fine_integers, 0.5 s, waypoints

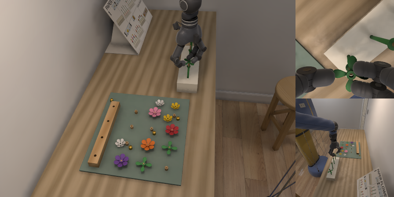R 644 -276 144, -1 0 -100, -55 -84 0, 23, tips 0 -25 159, 15 20 160, -15 20 160. Base. Camera 427 575 817, 31 -63 -71, -92 -38 -6
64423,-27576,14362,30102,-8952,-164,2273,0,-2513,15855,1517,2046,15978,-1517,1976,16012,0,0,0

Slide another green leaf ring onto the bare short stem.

64412,-27502,13101,30179,-8963,-106,816,0,-2278,15758,1517,1791,15882,-1517,1769,15896,1,2,0
